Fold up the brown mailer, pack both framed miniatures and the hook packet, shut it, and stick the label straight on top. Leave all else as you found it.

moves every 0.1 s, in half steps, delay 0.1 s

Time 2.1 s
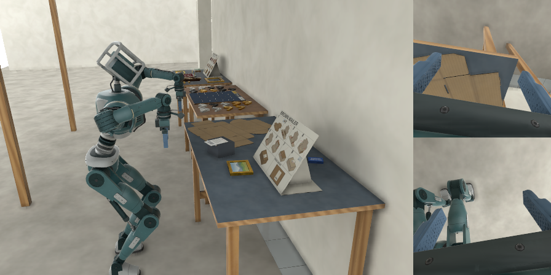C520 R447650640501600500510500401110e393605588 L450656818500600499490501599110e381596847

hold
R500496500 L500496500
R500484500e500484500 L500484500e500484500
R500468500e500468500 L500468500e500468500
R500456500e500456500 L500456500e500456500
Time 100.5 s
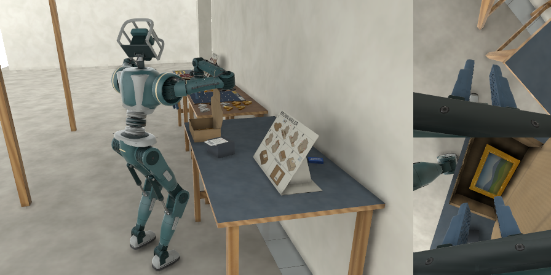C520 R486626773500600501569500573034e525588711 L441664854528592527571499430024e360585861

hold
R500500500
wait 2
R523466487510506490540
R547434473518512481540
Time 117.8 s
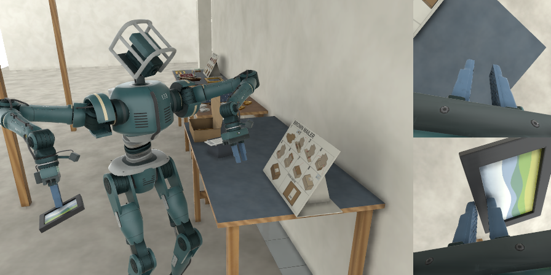C520 R376643484518595475535470411016e313583551 L532646567522592469419499441024e551579649

hold
hold
hold
hold
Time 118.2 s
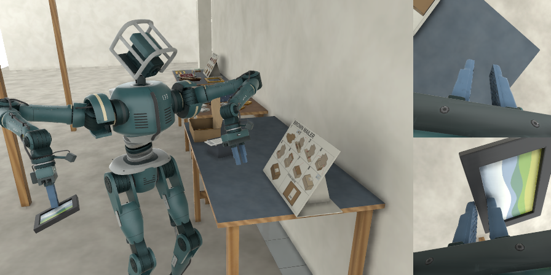C520 R374643485518595475534470411016e313583552 L532646565522592468419499442024e551579648

hold
hold
L504500508494474508540
L510498520488448519540
L519496538484438523540
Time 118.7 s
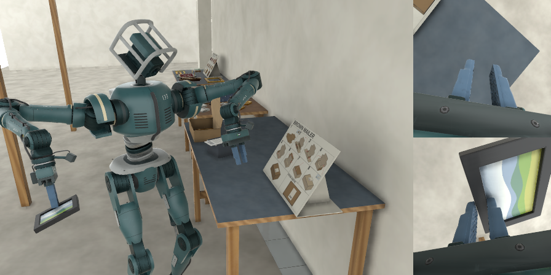C520 R375643484518595475534470411016e313583552 L533646566522592468427494432030e552580651

L528496552484436523540
L537494567486436522500
L544492580486436522500
L545494591486436522500
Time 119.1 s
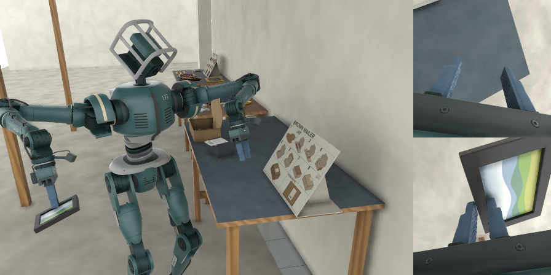C520 R375643485518595475534470411016e313583552 L538645576521592468461478410061e551585663

L547496595485436519500
L549498597485436519500
L547500595485436519500
L546504594485436516500e434568585
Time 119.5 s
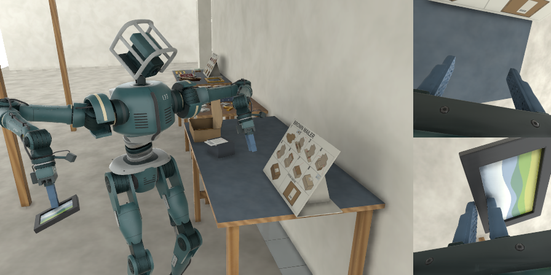C520 R375643485518595475534470411016e313583552 L549644598522592467516464408074e540600693

L546506594485436513500
L544508593482436514500
L543510594482436514500
L543514594481436511500e417556547
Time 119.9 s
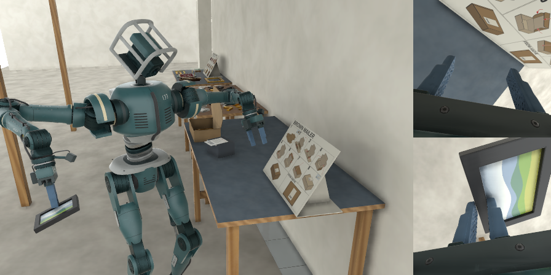C520 R375643485518595475534470411016e313583552 L559645618527590467560457432074e523614708

L540516592480436510500e418556537
L542516589477436510500e425546528
L546516587477436510500e434538519
L552518579477436510500e451532510
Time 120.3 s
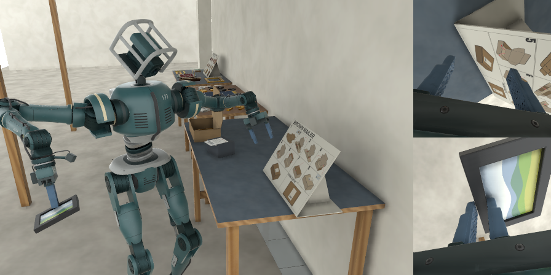C520 R375643485518595475534470411016e313583552 L567648635534588467584456469074e510622714

L559522574477436510500e469528501
L565524566477438510500e485522496
L572522557476438512500e505516491
L583524550477436513500e525512484
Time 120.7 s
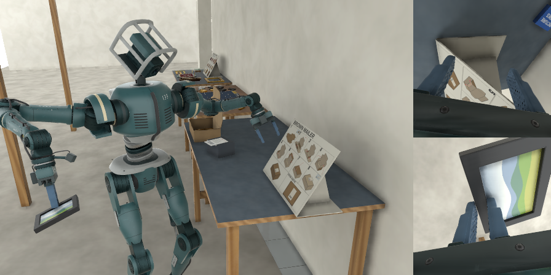C520 R375643485518595475534470411016e313583552 L579653650542586470591462518074e503628715

L590526540477438513500e540506478
L598528531479438511500e554498473
L604530523481436511500e567488469
L607532513481436511500e574480464
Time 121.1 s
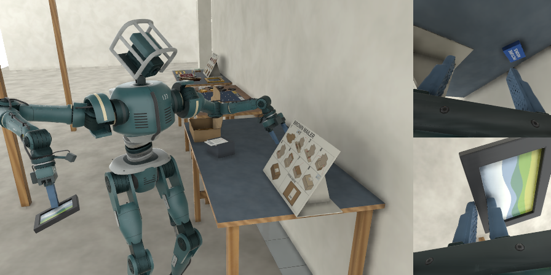C520 R375643485518595475534470411016e313582552 L598658659545586475575478562074e510630710

L605538506480436510500e572474460
L598548501479436507500
L586550497481440505500e566450461
L552532498489462501500e544456476
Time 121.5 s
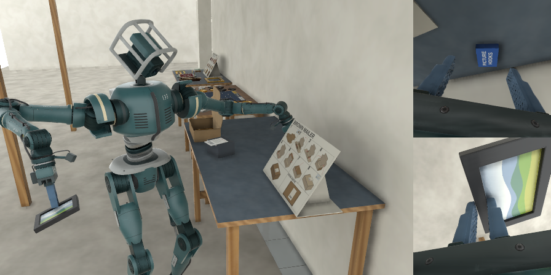C520 R375643485518595475534470411016e313583552 L620667661547587485539495592074e526624702

L518508499496486499500
L501500498
hold
L503502500e506490499
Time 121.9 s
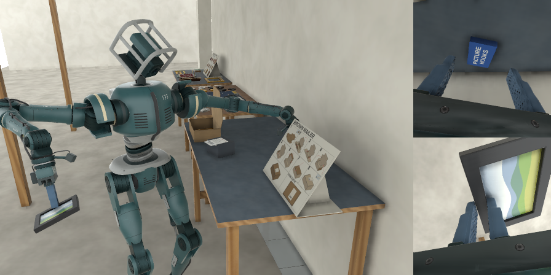C520 R374643485518595475534470411016e313583552 L626671661549587488522501597074e532619699

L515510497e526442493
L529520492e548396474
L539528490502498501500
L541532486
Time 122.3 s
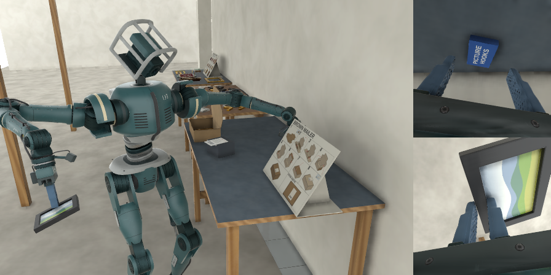C520 R375643485518595475534470411016e313583552 L630673660549586489522500598074e536607697

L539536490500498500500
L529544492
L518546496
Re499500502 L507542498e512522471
